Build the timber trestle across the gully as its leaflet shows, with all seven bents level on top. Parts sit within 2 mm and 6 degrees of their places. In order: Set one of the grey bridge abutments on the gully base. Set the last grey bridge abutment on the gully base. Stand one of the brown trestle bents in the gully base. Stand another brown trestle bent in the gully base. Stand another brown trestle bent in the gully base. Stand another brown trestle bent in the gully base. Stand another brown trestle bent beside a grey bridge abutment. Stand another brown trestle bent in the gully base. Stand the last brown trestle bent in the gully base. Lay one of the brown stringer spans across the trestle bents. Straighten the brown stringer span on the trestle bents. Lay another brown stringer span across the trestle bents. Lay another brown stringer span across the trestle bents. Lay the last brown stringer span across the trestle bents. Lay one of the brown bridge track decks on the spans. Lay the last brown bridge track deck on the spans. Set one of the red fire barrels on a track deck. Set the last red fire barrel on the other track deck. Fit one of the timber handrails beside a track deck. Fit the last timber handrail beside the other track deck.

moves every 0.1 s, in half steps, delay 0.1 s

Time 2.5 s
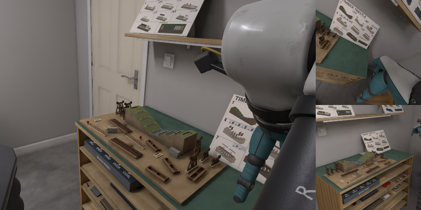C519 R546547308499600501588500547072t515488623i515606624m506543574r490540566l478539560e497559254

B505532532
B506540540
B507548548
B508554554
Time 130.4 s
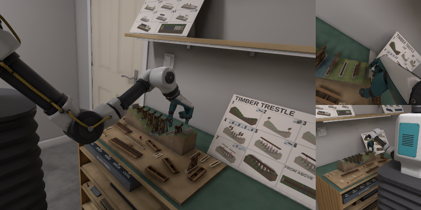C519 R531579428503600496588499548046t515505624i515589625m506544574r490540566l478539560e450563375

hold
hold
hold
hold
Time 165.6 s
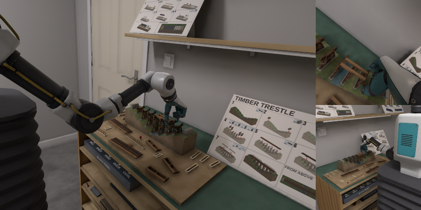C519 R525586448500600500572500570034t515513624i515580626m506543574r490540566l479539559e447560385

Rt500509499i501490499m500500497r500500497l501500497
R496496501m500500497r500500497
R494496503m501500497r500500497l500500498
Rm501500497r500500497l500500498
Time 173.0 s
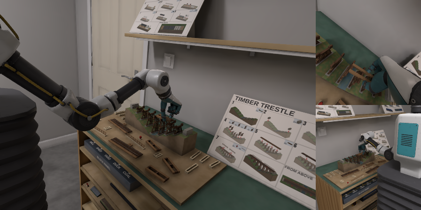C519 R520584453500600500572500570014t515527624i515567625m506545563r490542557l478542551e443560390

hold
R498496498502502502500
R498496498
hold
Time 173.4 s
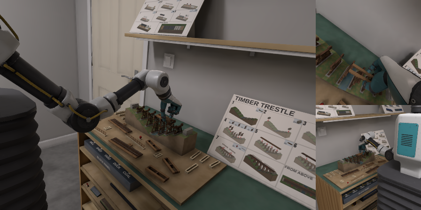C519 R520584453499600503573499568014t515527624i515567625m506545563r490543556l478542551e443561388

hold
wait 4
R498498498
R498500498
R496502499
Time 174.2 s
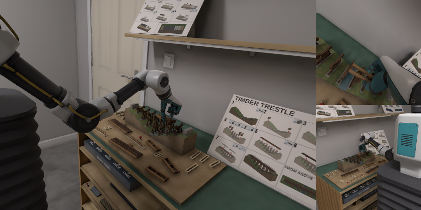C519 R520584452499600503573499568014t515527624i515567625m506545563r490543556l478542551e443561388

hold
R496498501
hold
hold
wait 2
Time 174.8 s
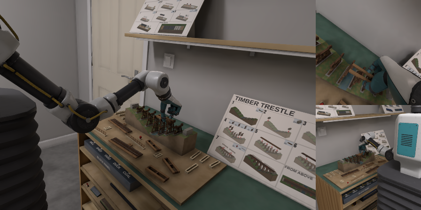C519 R520585453499600503573499568015t515527624i515568625m506545563r490543556l478542551e443561388

hold
Rt501507498i501492498
Rt500501500i500499500
Rt500498500i500502500
Rt500496500i500504500
Rt500495500i500504500
hold
Rt500497500m500499505r500500503l500500502
Ri500501500m500500506r500497506l500499503
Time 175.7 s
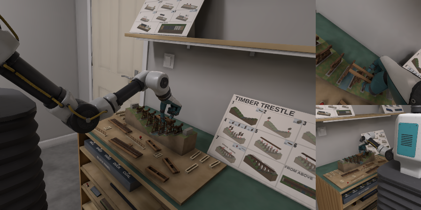C519 R520585452499600503573499568022t515522624i515573625m506545563r490543556l478542551e443561388

Rm500500506r500499504l501498506
Rt500499500m500500506r500498504l500499504
Rm500499505r500498503l500500503
Rr500498503l500500502
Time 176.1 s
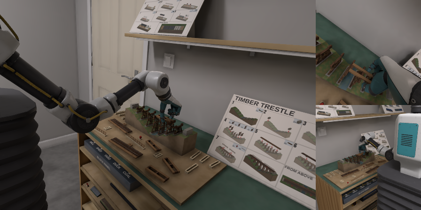C519 R520585452499600503573499568023t515521624i515573625m506544571r490541561l478540556e443561388

R498486498r500500502
R498468498
R497454492t501498500i500502500r500501501l501500501
R496450478500504500500r500500501
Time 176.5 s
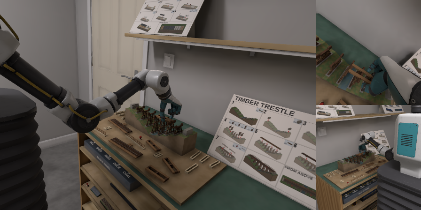C519 R520583452499600503573499568023t515520624i515574625m506543574r490540565l478540558e444561388

R498462452500510500500t500498500r500500501l500499501
R499478421498516500500
R499496397498520500500
R498512387498520500500
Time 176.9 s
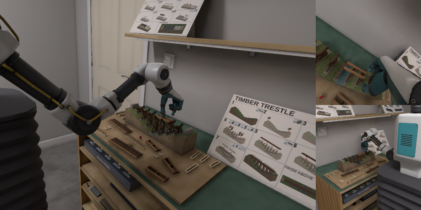C519 R520576444499600503577499564026t515518624i515576625m506543574r490540566l478539560e445562383

R498526389498520500500l501500500
R499536391496520499500
R500546399496520499500
R499558405498518500500
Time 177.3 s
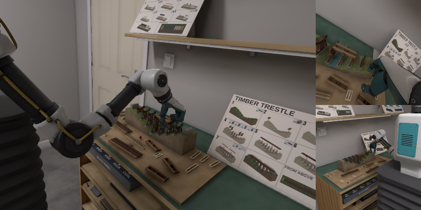C519 R521581422500600502585499552027t515518624i515576625m506543574r490540566l479539560e445569363

R499568417498516500500
R500574435498512500500
R498568460498508500500
R497554482
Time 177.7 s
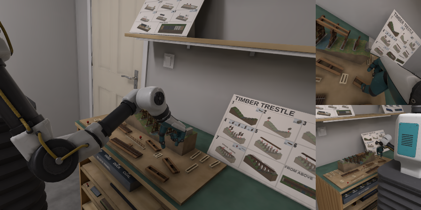C519 R521594406500600500590500543027t515518624i515576625m506543574r490540566l479539560e443572344

R497534496
R498516502
hold
hold
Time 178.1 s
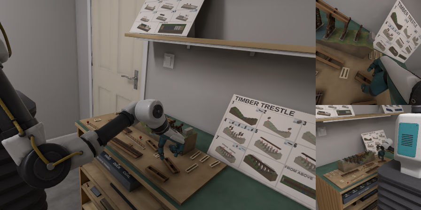C519 R521602403500600500591500541027t515518624i515576625m506543574r490540566l479539560e440573342

hold
hold
hold
R498496502
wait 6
R498510502t500502500i500497500
R498524502500502500500t501508499i501492499m500500499r500501498l500500498
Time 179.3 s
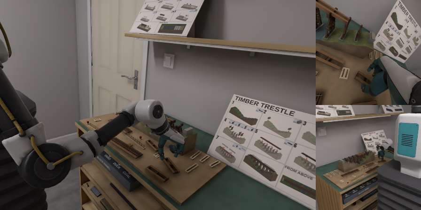C519 R521602403500600500591500541027t515518624i515575625m506543574r490540566l479539560e440573342

R498532502t500503500i500497500m500501500r500501500l500500499
R498528500t500499500i500502500m500500501r500500501l500500501
R498518500t499496501l500500501
hold
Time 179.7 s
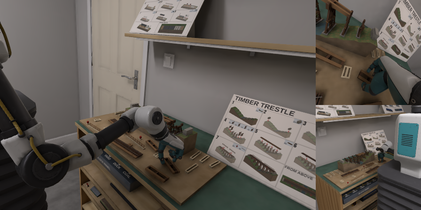C519 R521608404500600500591501541022t515521624i516573625m506543574r490540566l479539559e438574343

hold
Ri499501500
Rt500506500i499496500
hold
Rt500506500i500496500
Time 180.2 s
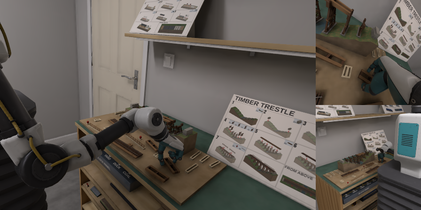C519 R521609404500600500591500541021t515521625i515572625m507543574r490540566l479539560e438574343

Rt500505500i500495500
Rt500505500
Rt500505500i500495500
Rt501504499i501496499
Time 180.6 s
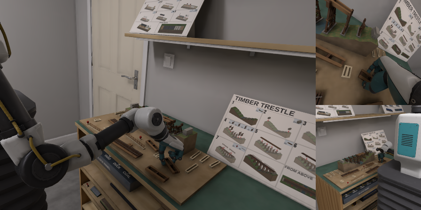C519 R521609404500600500591500541015t515526625i515569626m507543574r490540566l479539560e438574343

Rt501510497i502490497m500500498r500500498l500500498
Rt501517495i502484495m500500497r500500497l501500497
Rt501518495m500500497r500500497
R498494500i502484496m500500497r500500497l501501497
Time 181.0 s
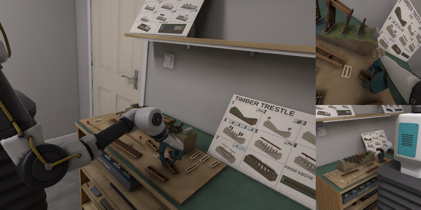C519 R521609404500600500591500541013t515527624i515567625m507543572r490540564l479539557e438574343

R498486500m500500497r500500497
R498476500m500500497r500500497l500500498
R498468502i503484495m500500497r500500497l500500498
R498462502
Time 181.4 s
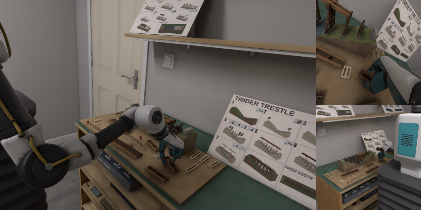C519 R521606403500600500591500541013t515527624i515567625m507543568r490540560l479540554e438574343

R498460500m500500497r500501497l500501498
R498464500
Rt502517495m500500497l500501498
Rm500501498r499501499
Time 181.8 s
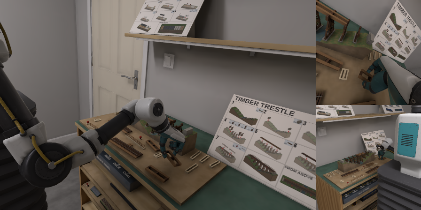C519 R521600404500600500591500541013t515527624i516567625m507543565r490541557l479541552e440573342

hold
hold
R499482504m500501499r500502499l500501500
R500464510500498500500
R502446526500494498500
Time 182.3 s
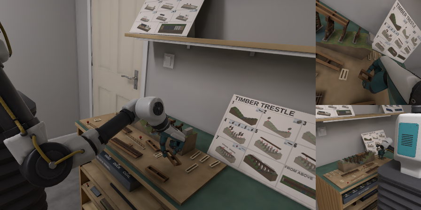C519 R521599404500600500591500541013t515527624i516567625m507545563r490542556l478541551e441572343

R507436543500490498500
R511432565500484498500
R515434579498480500500
R516442589498478500500
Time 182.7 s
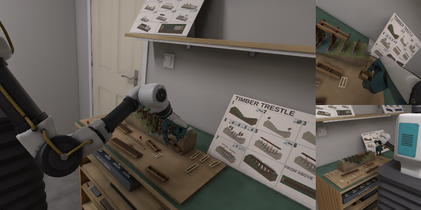C519 R523588411501600500589499546014t515527624i516567625m507545562r490543556l478542551e445570352

R517448594498478498500
R518458596498478498500
R518466596500476498500
R516482585500478498500
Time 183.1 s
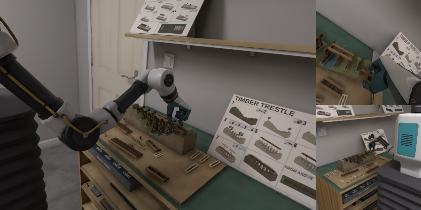C519 R527579429501600498581500559014t515527624i516567625m507545562r490543556l478542551e449564372

R511496565499484496500
R504512540500490498500
R501518518
R497514505
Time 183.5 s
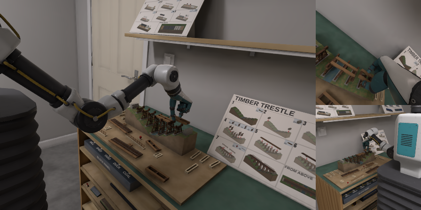C519 R530578443502600498573500568014t515527624i516567625m507545562r490543556l478542551e451558384

hold
hold
hold
hold
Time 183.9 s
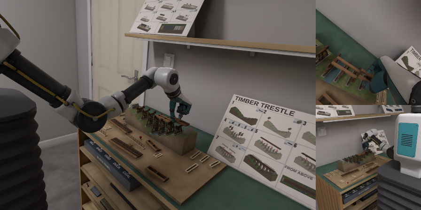C519 R530580443502600498573500568014t515527624i516567625m507545562r490543556l478542551e450558384

hold
Rt503517495
hold
hold
hold
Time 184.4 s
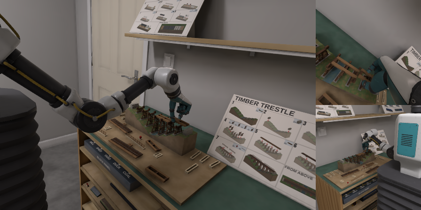C519 R530580443502600498573500568014t516527624i516567625m507545562r490543556l478542551e450558384

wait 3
R498498498500498498500
R498500498499492496500
R498500498499492496500
R496498499500494498500
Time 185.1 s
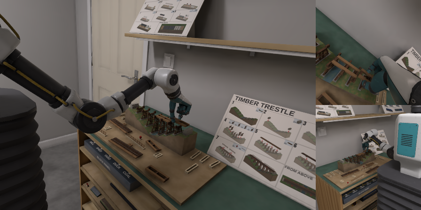C519 R530581443503600498571499571014t516527624i516567625m507545562r490543556l478542551e450558383

R496496501
hold
R498498500
R498500500
R498502500
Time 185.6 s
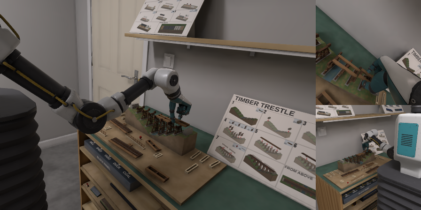C519 R530581443504600498570499572014t516527624i516567625m507545562r490543556l478542551e450559383

R496502501
R496502501
R496502499
R498502498
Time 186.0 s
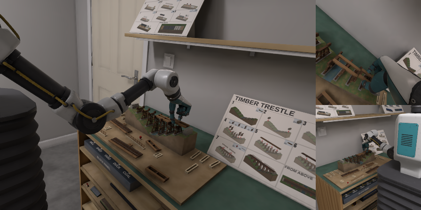C519 R530582443504600498570499572014t516527624i516567625m507545562r490543556l478542551e450559383

R498502498
R498504500
R496506501t500517495
R496506501
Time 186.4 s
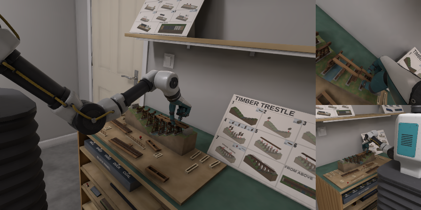C519 R530583443504600498570499572014t516527624i516567625m507545562r490543556l478542551e450559383

R496504501
R498502500
hold
hold
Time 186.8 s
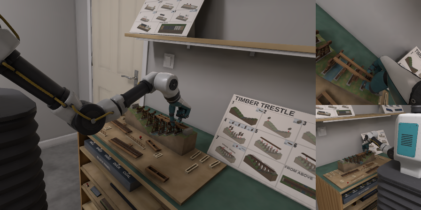C519 R530585443504600498570499572014t515527624i516567625m507545562r490543556l478542551e449560382

Rt502515496i502486496
Rt501507499i501493499
Rt500499500i500501500
Rt500498500i500503500
Rt500496500i500504500
Rt500494500i500506500m500499504r500499502l500499501
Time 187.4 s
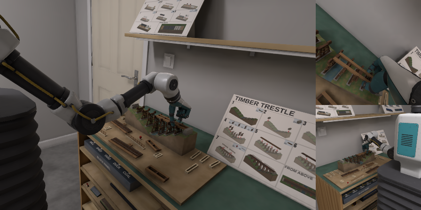C519 R530585443504600498570499572017t516525625i516569625m507545562r490543556l478542551e450559383

R496496499t499495500i499504500m500499506r500498506l501498505
Rm500500506r500499504l500499503
Rm499500506r500497504l501499505
Rm499500505r500498504l501499504
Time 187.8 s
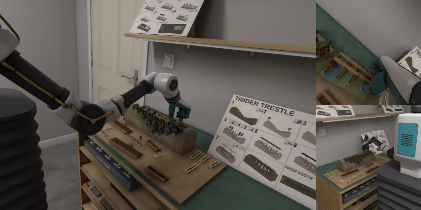C519 R530585443504600498570499572024t515520625i515574625m507544568r490541560l478540555e449560382

Rm500499504
Rm500500502l500500502
R498494500r500501502l500500501
R498482500m500500501
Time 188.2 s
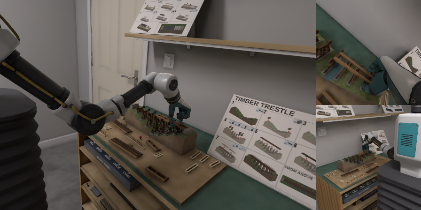C519 R530585443504600498570499572025t515519625i515574625m506544573r490539564l479540559e449560382

R496466501t500498500i500502500
R494456491
R490458477t500499500i500501500
R484470450
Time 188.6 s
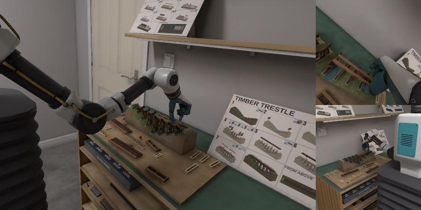C519 R529580442504600498570499572027t515518625i515576625m506543574r490540566l479539559e450559383

R475486423500500502500
R470502402500498502500
R469514394500498502500
R468524392501498504500
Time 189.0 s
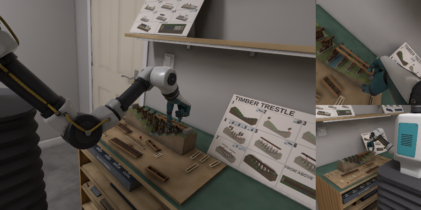C519 R525578427504600498569499572027t515518625i515576625m506543574r490540566l479539559e451564370

R469528394503498504500
R469532396
R467538398500498502500
R468544400500498502500
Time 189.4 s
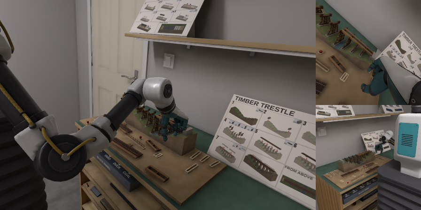C519 R520584406502600499569499573027t515518625i515576625m506543574r490540566l479539559e451566339

R470548402501498504500
R472552413503498504500
R476554429
R482552454
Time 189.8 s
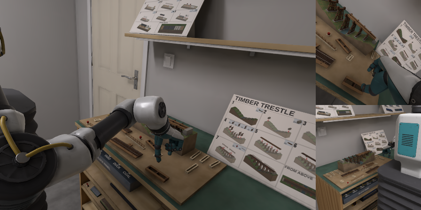C519 R515594388501600500568499573027t515518625i515576625m506543574r490540566l479539559e451550307

R493544479
R497528496
hold
hold
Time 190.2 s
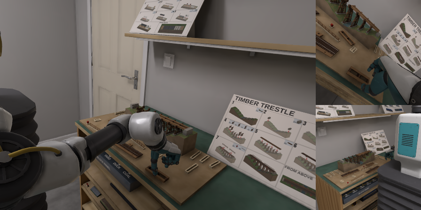C519 R513602383500600501568499573027t515518625i515576625m506543574r490540566l479539559e448547301

hold
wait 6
R500512500t500504500i500497500
R500524500498500502500t501508499i501493499m500500498r500500498l500500499
R500532500t500501500i500499500m500501500r500500501l500500501
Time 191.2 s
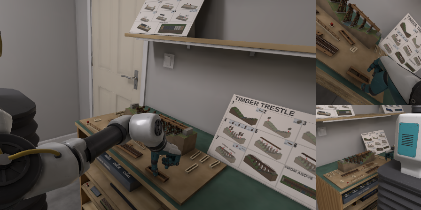C519 R513604383500600500568499573024t515520625i515574625m506543574r490540566l479539559e448548301

R500528502t500498500m500500501r500500501l500500501
R498516502
Rt500498500
hold
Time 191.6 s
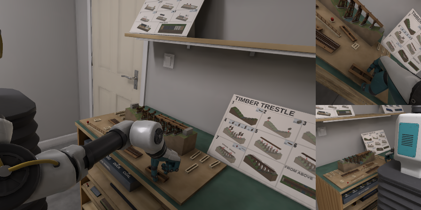C519 R513609383499600500568501573024t515520624i515574625m506543574r490540566l478539560e445554305

hold
Rt500505500i500495500
hold
Rt500505500i500495500
Rt500504500i500495500
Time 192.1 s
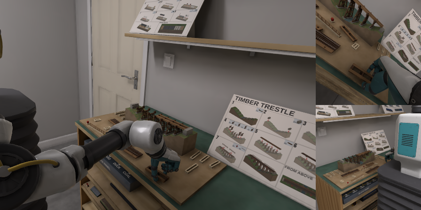C519 R513609383499600500568501573018t515524624i515570625m506543574r490540566l478539560e445554305

Rt500504500i500495500
Rt500501500i500497500
Rt500505498i501494498m500500499r500500499l501500499
Rt501512497i502488497m500500497r500500497l501500497
Rt501518495i502484495
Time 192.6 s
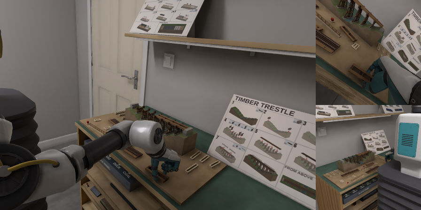C519 R513609383500600500568501573015t515525624i515567626m506543574r490540566l479539560e445554305

Rm500500497r500500497l500500497
R498494502i502484495m500500497r500500497
R498488502m500500497r500500497l501500498
R500478502m500500497r500500497l501501498
